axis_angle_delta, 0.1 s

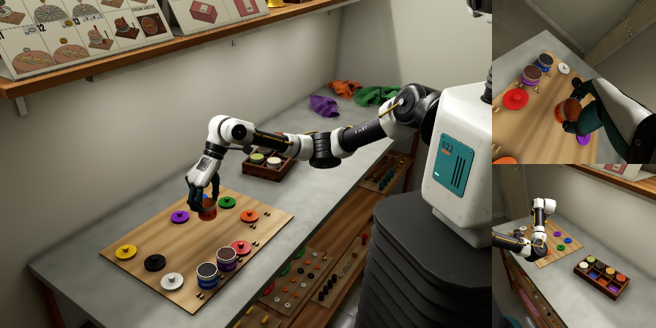R 505 -404 127, 0 -1 -100, 82 57 0, 47, tips 15 15 125, 24 77 125, 7 77 125, -10 42 56, -22 42 51. Base. Camera 669 527 792, -25 -83 -50, -95 30 -1

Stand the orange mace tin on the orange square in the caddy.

position: -0.7 -1.0 0.0; rotation: 0.15 0.06 0.99 2.6; gripper: 3.3; thumb: 0.1 1.5 -0.2; index: -0.1 -0.8 -0.1; middle: 0.0 -0.8 -0.2; ring: 0.0 0.1 -0.1; little: 0.0 0.0 0.0
base: 0.0 0.0 0.0
